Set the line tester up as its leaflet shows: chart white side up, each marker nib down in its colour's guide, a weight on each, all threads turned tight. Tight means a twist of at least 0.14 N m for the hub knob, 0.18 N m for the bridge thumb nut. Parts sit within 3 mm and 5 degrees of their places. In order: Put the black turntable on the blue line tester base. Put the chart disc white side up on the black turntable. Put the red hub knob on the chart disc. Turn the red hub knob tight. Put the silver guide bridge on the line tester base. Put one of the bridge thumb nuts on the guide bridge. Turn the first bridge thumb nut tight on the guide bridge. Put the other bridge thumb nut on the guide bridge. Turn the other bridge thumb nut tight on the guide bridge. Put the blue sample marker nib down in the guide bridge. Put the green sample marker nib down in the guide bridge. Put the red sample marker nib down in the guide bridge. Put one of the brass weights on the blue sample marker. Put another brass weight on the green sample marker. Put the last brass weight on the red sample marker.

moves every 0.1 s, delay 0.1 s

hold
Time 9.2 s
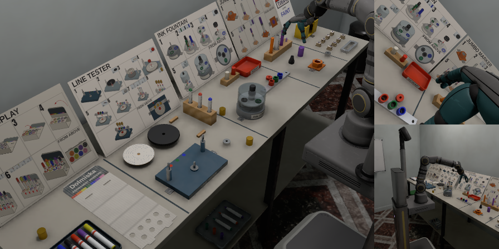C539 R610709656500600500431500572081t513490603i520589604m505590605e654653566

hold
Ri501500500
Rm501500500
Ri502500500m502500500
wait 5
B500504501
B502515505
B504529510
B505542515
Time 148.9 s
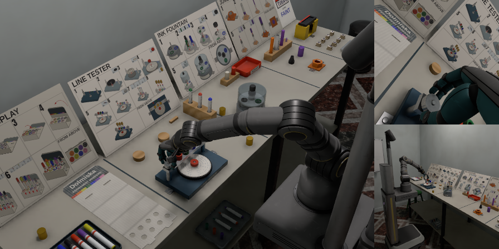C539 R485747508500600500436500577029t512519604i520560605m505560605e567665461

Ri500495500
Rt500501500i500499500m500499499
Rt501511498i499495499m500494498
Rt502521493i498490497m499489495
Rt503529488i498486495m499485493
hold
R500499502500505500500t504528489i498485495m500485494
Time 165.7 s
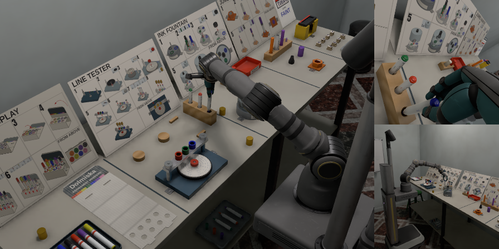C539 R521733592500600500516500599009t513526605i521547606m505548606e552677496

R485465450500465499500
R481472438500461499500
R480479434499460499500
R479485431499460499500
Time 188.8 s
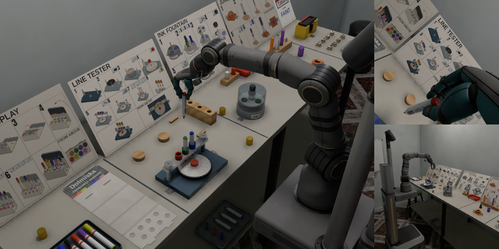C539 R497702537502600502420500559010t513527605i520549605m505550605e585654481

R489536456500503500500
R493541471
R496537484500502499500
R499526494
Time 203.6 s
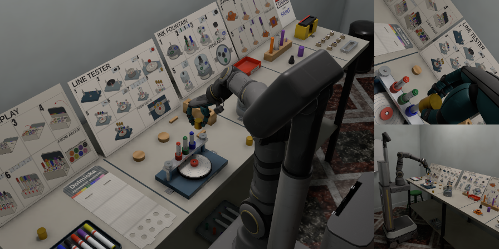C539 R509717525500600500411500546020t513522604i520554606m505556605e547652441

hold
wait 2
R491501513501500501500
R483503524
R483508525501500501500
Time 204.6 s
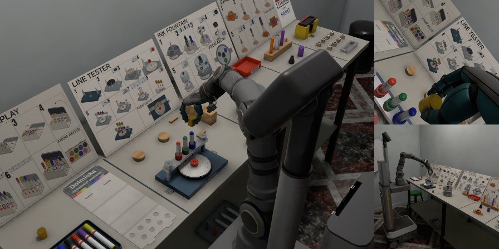C539 R503721532499600501411498546020t513522604i520554606m505556605e542654448

hold
hold
R500508500501500501500
R500516500
R500520500
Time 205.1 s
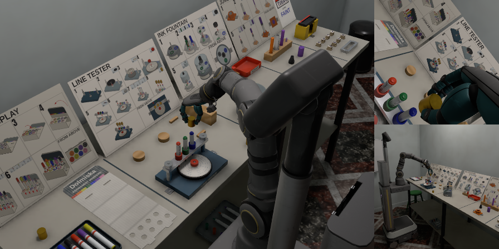C539 R503721532498600502411497546020t513522604i520554606m505556605e542654448

R500517500
R500513500
R500511500
R500508501
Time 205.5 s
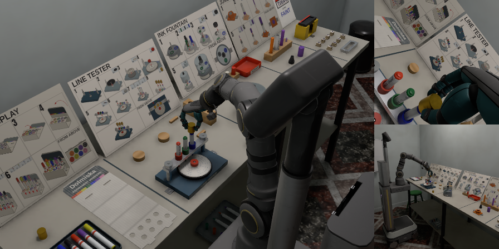C539 R503728532497600502411497546020t513522604i520554606m505556605e541655449

R501507502
R501505502
R501504501
R500503501
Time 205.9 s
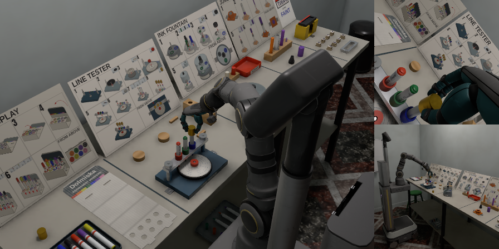C539 R504731532497600502411497546020t513522604i520554606m505556605e541655451

hold
hold
R500500500
hold
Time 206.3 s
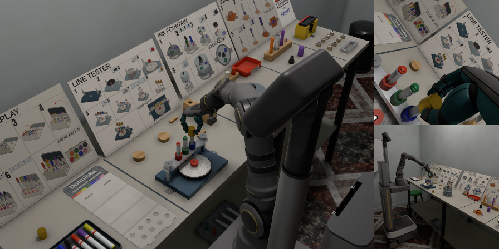C539 R504731533497600502411497546020t513522604i520554606m505556605e541655451

hold
Rt500506499
Rt500503500i500498500m500498500
Rt500499500i500501500m500501500
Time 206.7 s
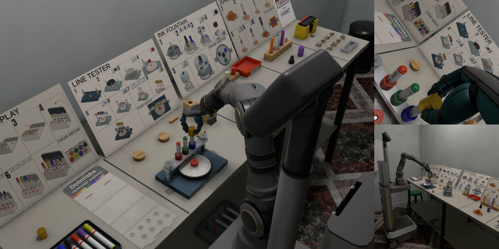C539 R504732532497600502411497546020t513522604i520554606m505556605e541655451

hold
Rt500499500i500502500m500502500
Rt500498500i500502500m500503500
Rt500497500i500504500m500504500
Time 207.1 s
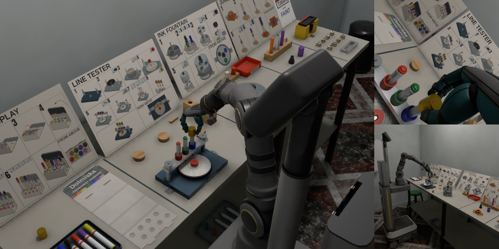C539 R504732532497600502411497546024t513520604i520556606m505557605e541655451

Rt500495500i500507500m500504500
Rt500497500m500503500
hold
Ri499501499
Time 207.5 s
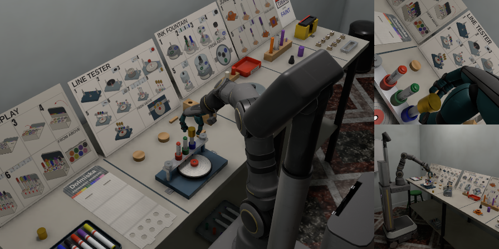C539 R504732532497600502411497546033t512516604i521562606m505562605e541655451

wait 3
R499499500
R500491500
R502482502t500498500i500502500m500503500
R512479507
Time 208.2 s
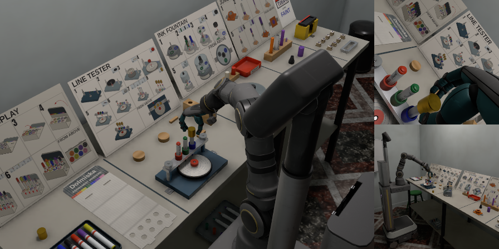C539 R504731532497600502411497546033t512516604i520562605m505562605e541655451

R525482513500501500500
R541491520499502500500
R551500525499503499500
R557508528499503499500
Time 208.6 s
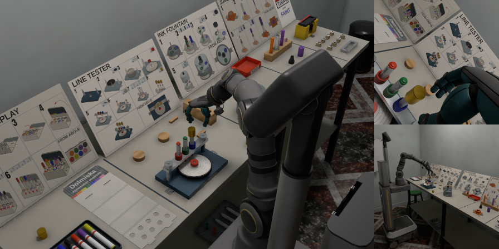C539 R511725536497600502412497547037t512515604i520564605m505565606e542655451

R557513529499503499500
R557517528500503499500
R555521527500503499500
R554525526500503499500
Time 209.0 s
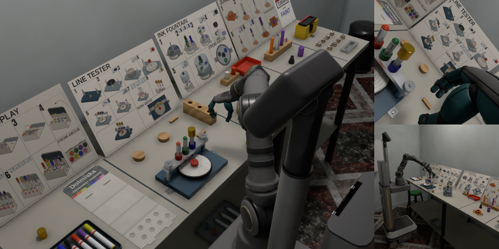C539 R531728546499600501413498550038t512514604i520564605m505565606e543659462

R551530525500503499500
R547537523500503499500
R541542520500503500500
R529542515500503500500
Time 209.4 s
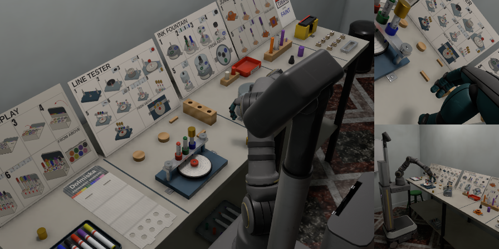C539 R550739555499600501415499553038t512514604i520564605m505565606e547668474

R518537509
R508526504500502499500
R503516501
hold
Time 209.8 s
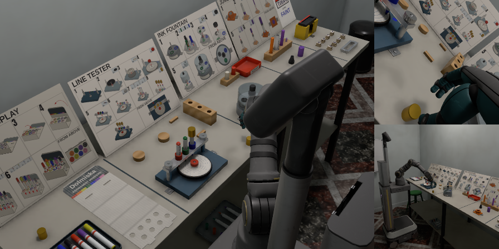C539 R558752559499600500417499555038t512514604i520564605m505565606e551675482

hold
R499500500
hold
hold
hold
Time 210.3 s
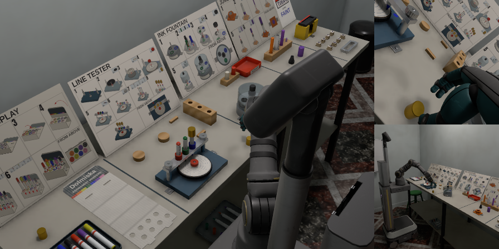C539 R558754559500600500417500556038t512514604i520564605m505565606e551676482

R500512500
R500525500t500503500i500498500m500497500e499511508
R500531500t501504499i500499500m500498499
R499526500t501507499i500498500m500497499
R499517500t500501500i501500500m500499500
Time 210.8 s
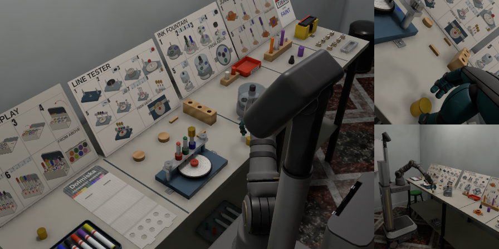C539 R558761559500600500417500556034t512516604i520563605m505563605e551679485

R500510500t500503500i500498500m500498500
R500504500t500498501m500500501
Ri500499500
hold
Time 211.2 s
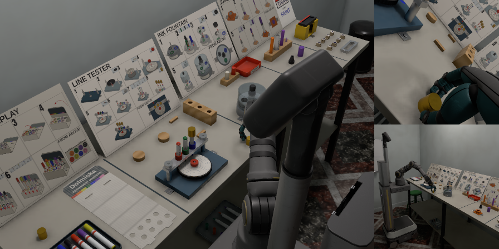C539 R558765559500600500417500556030t513519604i520562605m505561605e552681486

Rt500502500i500498500m500497500
Rt500505500i500496501m500494500
Rt500505500
Rt500505500i500495500m500494500
Rt500499500i500493500m500494500
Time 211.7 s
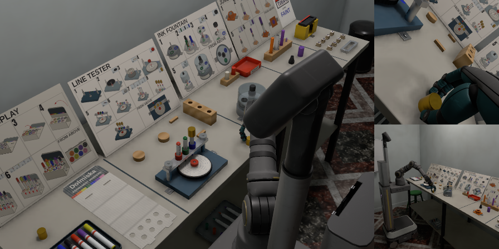C539 R558765559500600500417500556024t513521605i520559606m505557606e551681486

Rt500499500i500493500m500499500
Rt500504499i500498499m500498499
Rt501510498i500499499m500498498
Rt501508499
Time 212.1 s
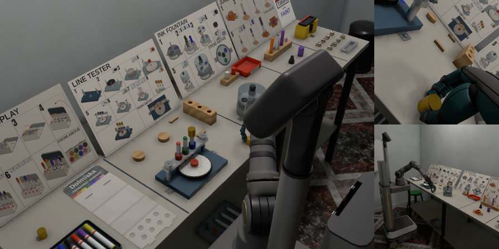C539 R558765559500600500417500556022t513520605i520554606m505555606e551681486

hold
Ri499497499m500497499
hold
hold
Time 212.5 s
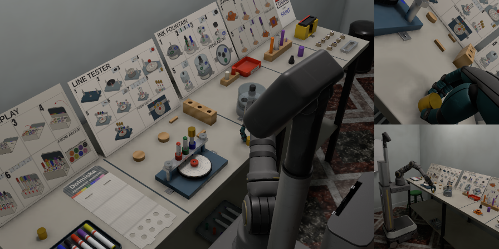C539 R558765559500600500417500556021t513522605i520555606m506555605e551681486

R499493500
R499485500
R497471499
R494460497500501500500
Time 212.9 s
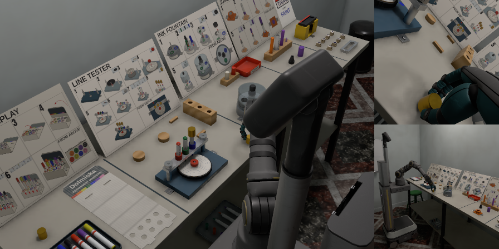C539 R558762559500600500417500556021t513522605i520555605m506555605e551680485

R486450492
R477445488500502500500t500507498
R468446483500502500500t500508498m500496499
R461450479500502500500i500496499
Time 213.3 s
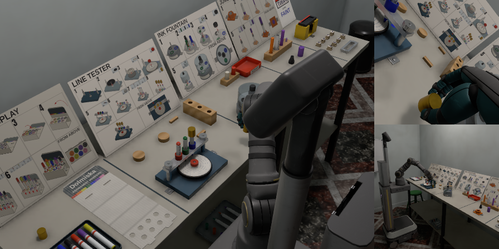C539 R553745556500600501418500557021t513522605i520555605m506555605e548671478

R455457475499502500500
R451462473499502500500t501507498
R448467472
R446471471500502500500
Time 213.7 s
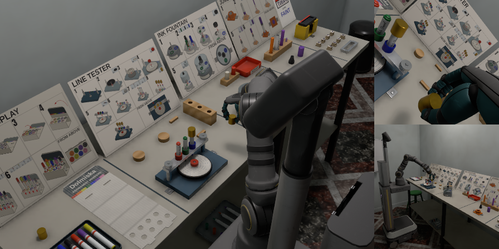C539 R537730547500600500420500560020t513522604i521555605m506555605e544660463

R444475470
R443479469500502501500
R442483469499502501500
R443488470
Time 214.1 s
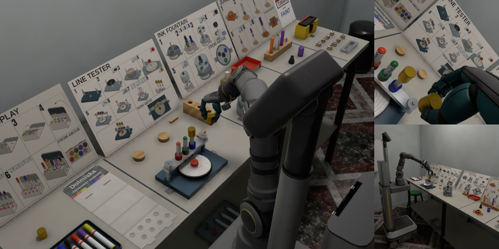C539 R517722536500600501421500561020t513522604i521555605m506555605e544654449

R450493474500501500500
R461499479500501500500
R475502487
R487504493
